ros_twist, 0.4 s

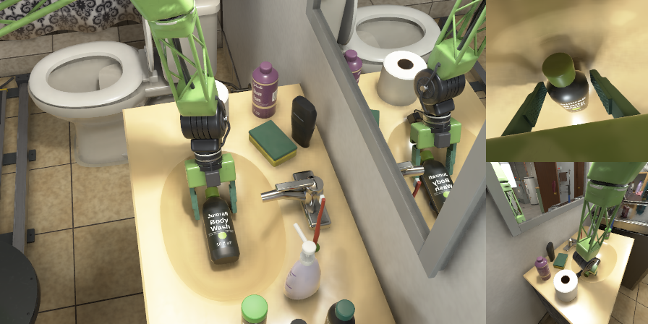R 810 106 763, 14 -40 -91, 94 33 0, 80. Camera 958 -648 1906, -7 62 -78, 99 11 1

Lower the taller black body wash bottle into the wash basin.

twist: {linear: {x: 0.001, y: -0.002, z: 0.015}, angular: {x: 0.00, y: 0.00, z: 0.00}}
gripper: {position: 0.082}
